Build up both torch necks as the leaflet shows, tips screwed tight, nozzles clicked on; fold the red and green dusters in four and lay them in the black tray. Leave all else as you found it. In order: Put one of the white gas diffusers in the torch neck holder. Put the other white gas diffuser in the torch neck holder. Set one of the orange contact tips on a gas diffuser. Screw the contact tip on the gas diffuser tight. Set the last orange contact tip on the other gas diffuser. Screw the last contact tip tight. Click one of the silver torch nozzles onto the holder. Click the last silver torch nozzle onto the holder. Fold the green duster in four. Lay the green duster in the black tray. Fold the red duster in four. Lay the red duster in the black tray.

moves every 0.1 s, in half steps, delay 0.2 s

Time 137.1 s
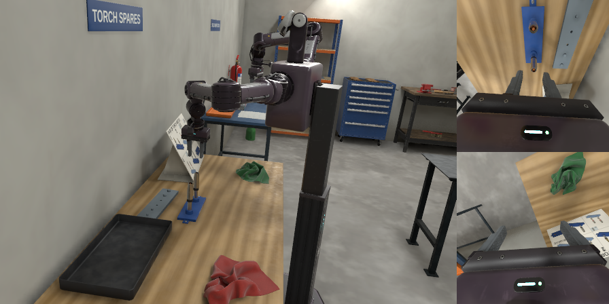C519 R548588796500600500460500408110e615504762 L476634625502598519402498520040e507556547

L493452473537464499500e608532468
L494462477529472499500e582532482
L499476486518482500500
L499488494508490500500
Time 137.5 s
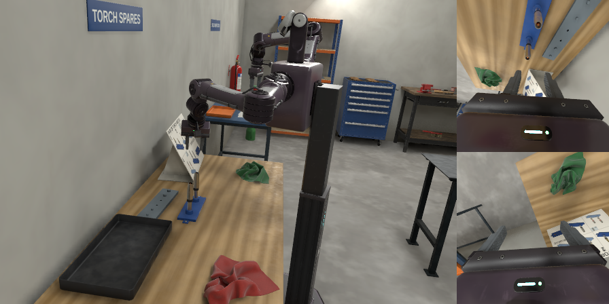C519 R548588796500600500460500408110e614504762 L474623619494589545401498490046e532561536

L500496498
hold
hold
hold
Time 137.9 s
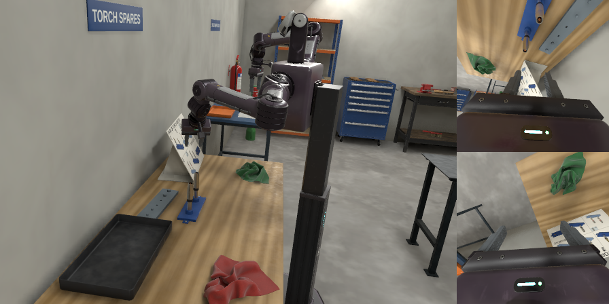C519 R548588796500600500460500408110e614504762 L474620617489585552402500481046e539564535

hold
L504498499
hold
hold
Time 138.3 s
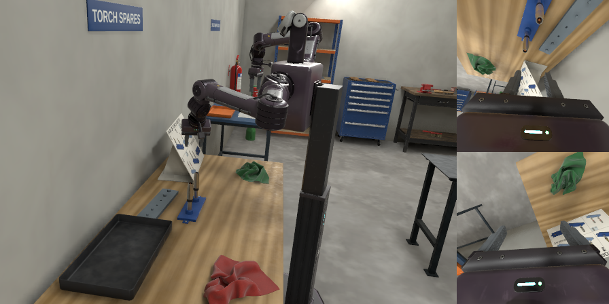C519 R548588796500600500460500408110e614504762 L474620617489585552402500481046e540564535

hold
B497495502
B492487506
B487478511
L512494506500500500500 B482470516
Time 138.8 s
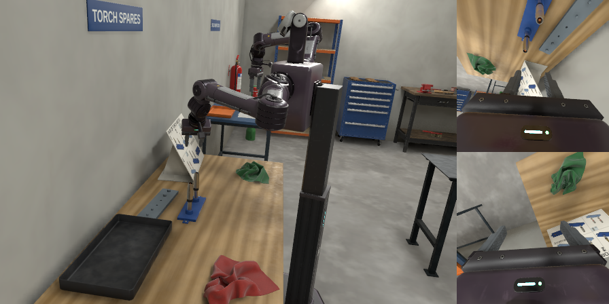C519 R548588796500600500460500408110e615504762 L474620617490585552402500481046e540564536

B477462519
L507496505 B473455522
B470450525
B468447528
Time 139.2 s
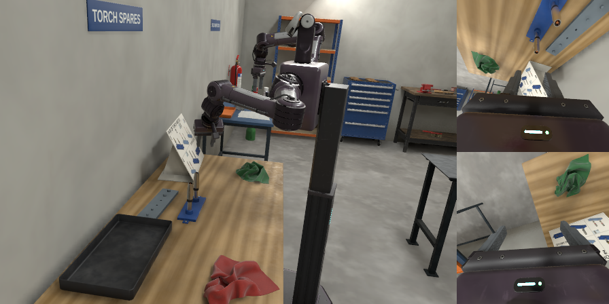C519 R554588803500600500464500407110e622504772 L488620620488585552403500476046e558564542

B467444529
B466443529
B466443529
B468445528
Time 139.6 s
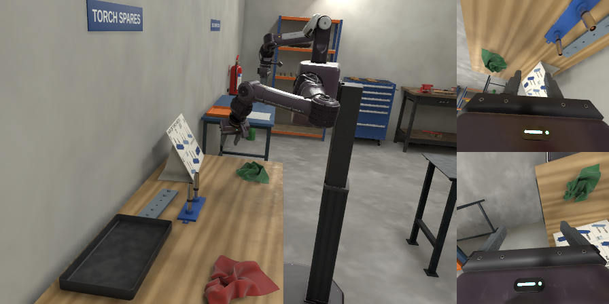C519 R563588816500600500472500404110e634504790 L513620628483585550405500468046e589564556

B470448526
B472453523
B475459521
B480467518
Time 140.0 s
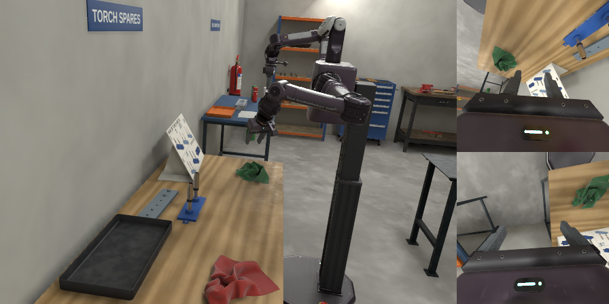C519 R573588831500600500480500402110e644504811 L539620640479585549408500460046e620564573

B485475513
B489483508
B495492504
hold
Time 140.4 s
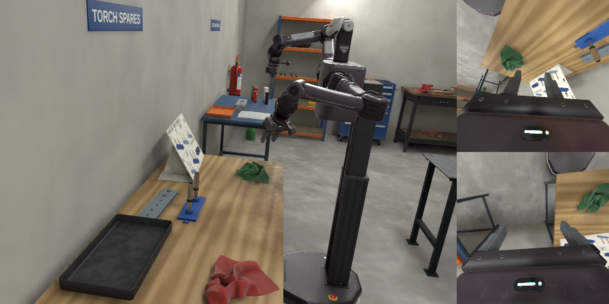C519 R578588840500600500486500401110e650504824 L554620648476585547411500455046e638564586

hold
hold
hold
hold
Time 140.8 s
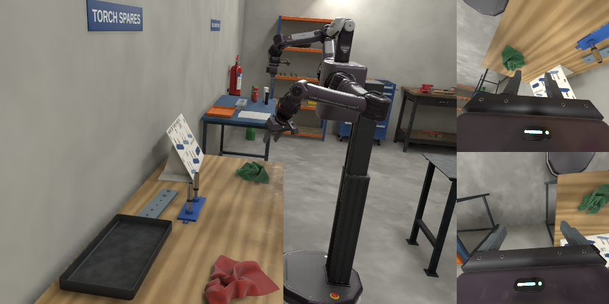C519 R577588841500600500486500401110e651504826 L556620648476585547411500455046e641564587

hold
hold
hold
hold
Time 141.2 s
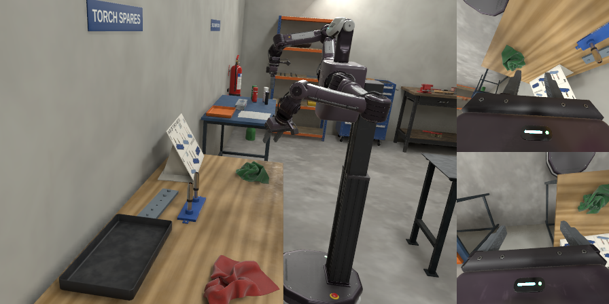C519 R578588841500600500486500401110e651504826 L556620648476585547411500455046e641564587

hold
hold
R506502504
R508506508498502502500
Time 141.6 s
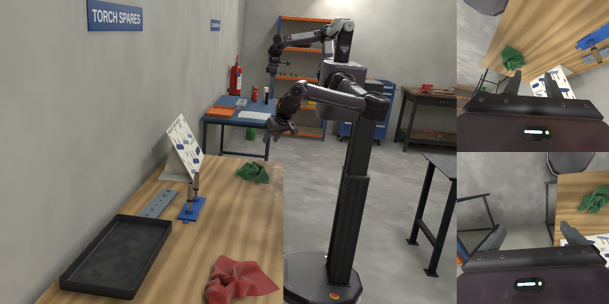C519 R577588841500600500486500401110e651504826 L556620648476585547411500455046e641564587

R508510510496504504500
R507516514494504506500
R507522518492504506500e515532527
R509528518490504508500e517540531
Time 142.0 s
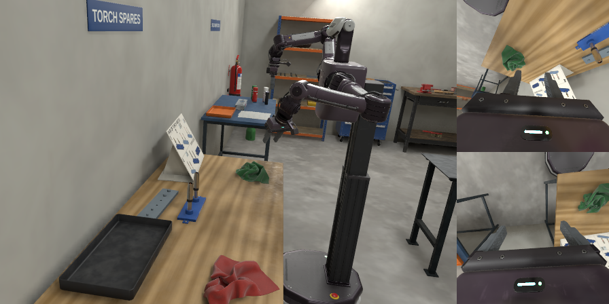C519 R578590842498600498484498401110e653507828 L556620648476585547411500455046e641564587

R509536516490504508500e519544531
R509544514490506508500e517548531
R507552512488504507500e515556533
R504560506486502507500e511564534
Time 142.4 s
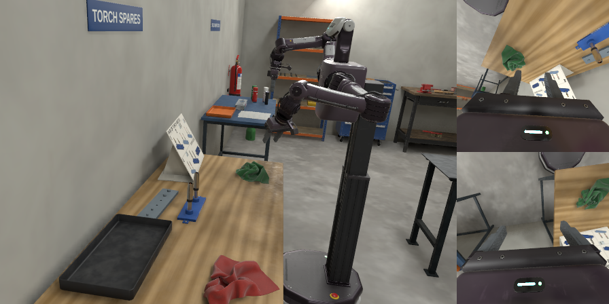C519 R580597846493599490482489402110e658516835 L556620648476585547411500455046e641564587

R500568496484502507500e507572534
R495576486482500507500e501580534
R487580473482496507500e493586532
R480584461482492507500e485590527
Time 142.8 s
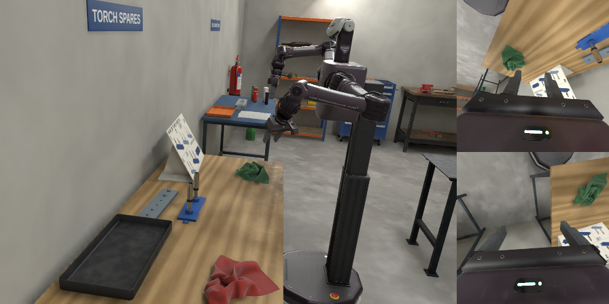C519 R580609847488597480481478404110e660527840 L556620648476585547411500455046e641564587

R472588447480488505500e471590523
R467588433480484505500e461590518
R463586418482482505500
R456578406484478507500e446588506
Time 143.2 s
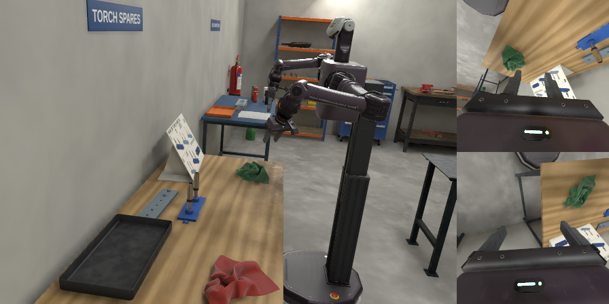C519 R574631837485592463489461409110e654552847 L556620648476585547411500455046e641564587

R454574396486474505500e432582497
R451566386490470506500e422574489
R451560378494466506500e415566480
R457552374496464506500e409554474
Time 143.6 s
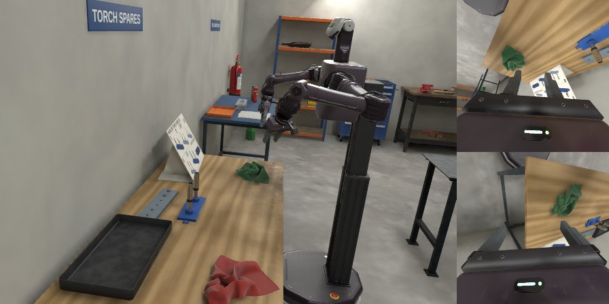C519 R564649816490586449507450414110e640570847 L556620648476585547411500455046e641564587

R459542374498460508500e407544466
R463534378502458510500e404534460
R467528385506458510500e402526452
R470522395510458510500e406512448
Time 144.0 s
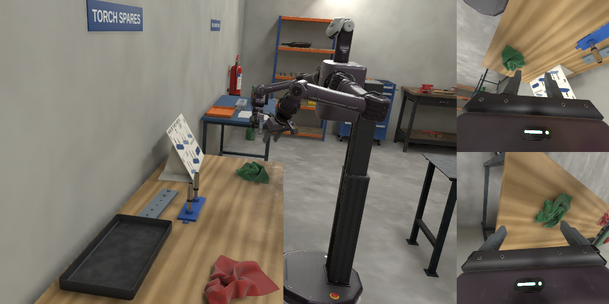C519 R554660789502584446535449421110e619580840 L556620648476585547411500455046e641564587

R476518401511456512500e408500444
R478514413515458513500e414492440
R477510427517460513500e421486437
R479506437517460515500e427478437
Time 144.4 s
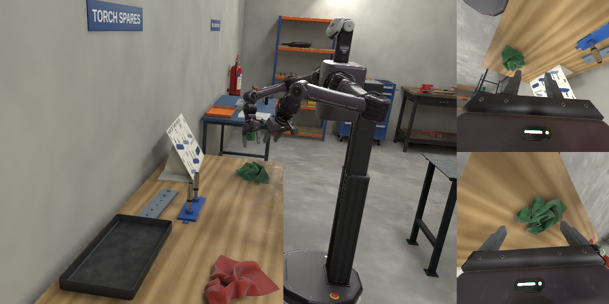C519 R548665768510587453560456433110e604581831 L556620648476585547411500455046e641564587

R478504449519462515500e433474435
R478500461521464515500e443472438
R477496469519466515500e452470442
R477496475519470515500e460472444
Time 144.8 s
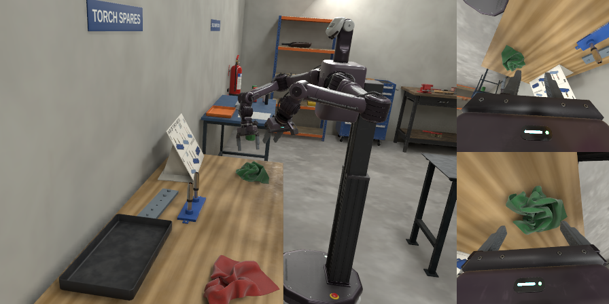C519 R542667754513594469582472449110e588577818 L556620648476585547411500455046e641564587

R479494481519474515500e464470446
R481492487517476513500e472472453
R480492491516480511500e478478457
R482492495514484511500e482482463
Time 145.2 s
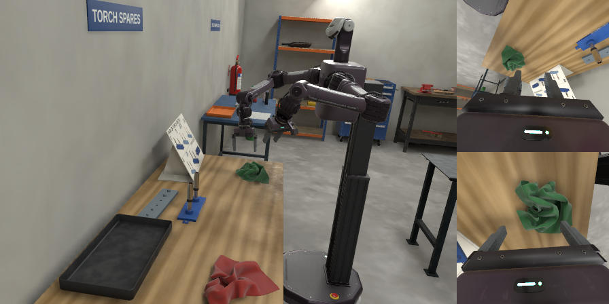C519 R536666747507599489595490469110e578569804 L556620648476585547411500455046e641564587

R486492497510486508500e485484469
R490494498508490506500
R494496500504494504500
hold
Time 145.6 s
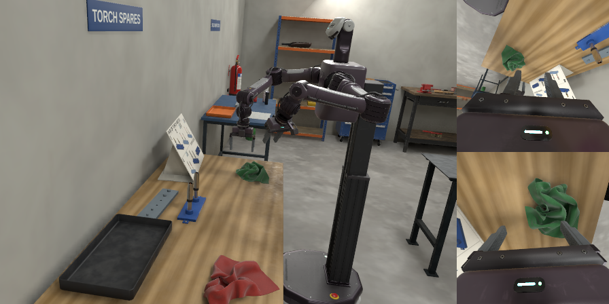C519 R532665746502600498598498480110e575565799 L556620648476585547411500455046e641564587

hold
R502498500500500500500
hold
hold
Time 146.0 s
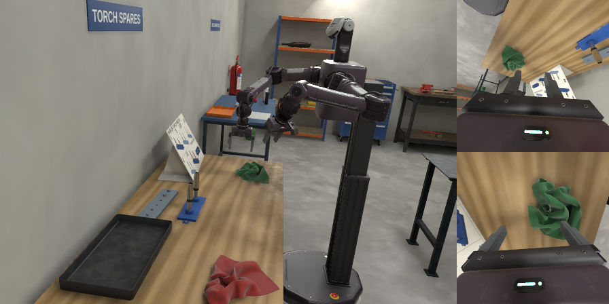C519 R531664746500600500598500482110e575565797 L556620648476585547411500455046e641564587

R504498502
R504502502500500500460 L504500504
R504516504500500502460 L505506516498494498500
R506536504500500502460 L507518530496488494500
R506558504 L508534552492478490500
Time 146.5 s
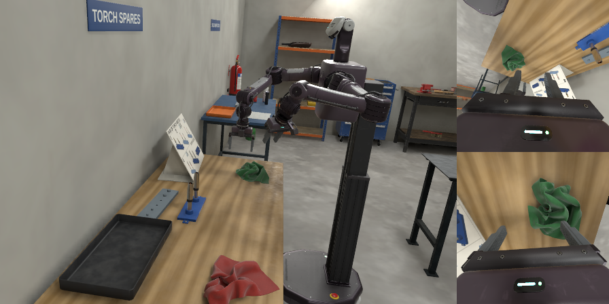C519 R531665745500600500598500482110e575565797 L556620648476585547411500454046e641564587

R502572502500500500460 L511546573489470486497
R502566502500500500460 L513552583489466484500
R502546502500500500460 L515554583489466484500
R502522502 L517554583489466484500
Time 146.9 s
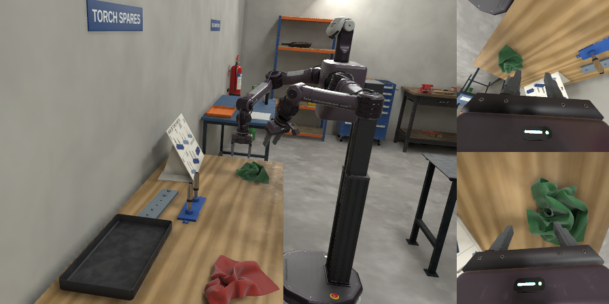C519 R531676746500600500598500482074e575572794 L557627659476589538419504441046e632561586

L516554585489464484500
R504498502500500502500 L516552585489464484500e326482583
L516552585489464482500e333490607
L517552583487464481500
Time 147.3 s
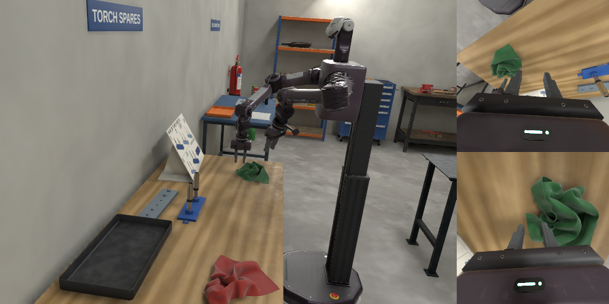C519 R531683746500600500598500482034e575575792 L560640676480595524438507422043e599556593

L518554585489464484500
L518554585489464484500
L519552583489466484500
L517552571491472486500e462558598
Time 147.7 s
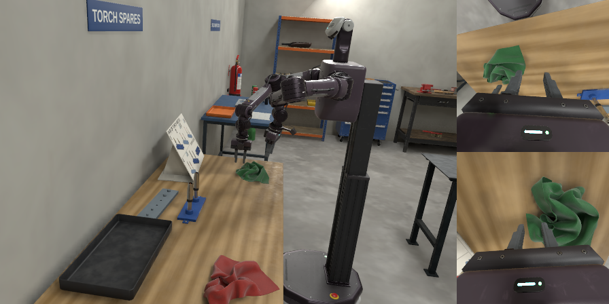C519 R531683746500600500598500482034e575575793 L563652695488599511463505407043e568557619

Re496496490 L514554555492476490500e493604560
L510562538494482492500e516620537
L509580520498490494500e519586527
L504582508e511544518
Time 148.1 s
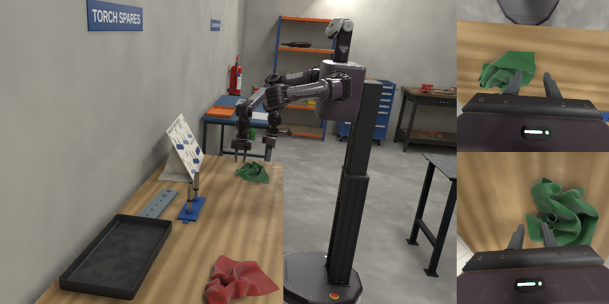C519 R531683746500600500598500482034e575575793 L566664710498600501485501401043e559572640

L502562502e508526510
R502498500 L502538500
L502516500
L502502500500500502500
